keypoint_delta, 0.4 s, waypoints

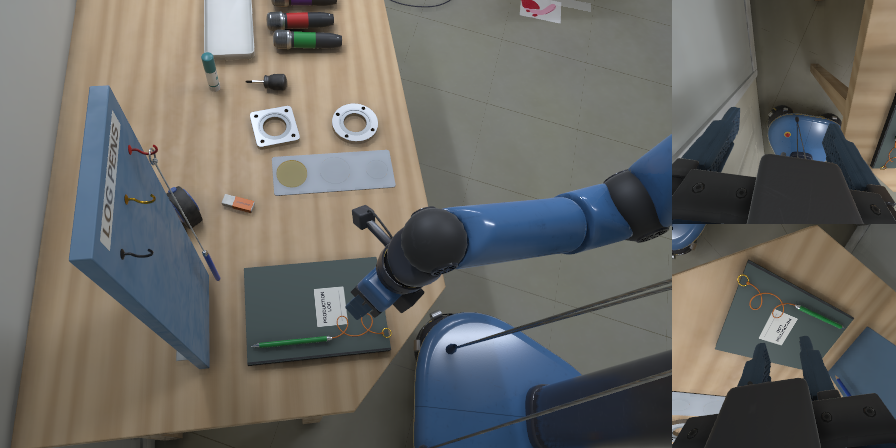R 88 733 216, -25 97 -4, -67 -20 -71, 35. L -73 701 -103, 0 100 0, 9 0 100, 94. Camera 1683, 5 90 43, 100 -6 0

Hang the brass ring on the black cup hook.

R519560480528498522574519493 L500500500
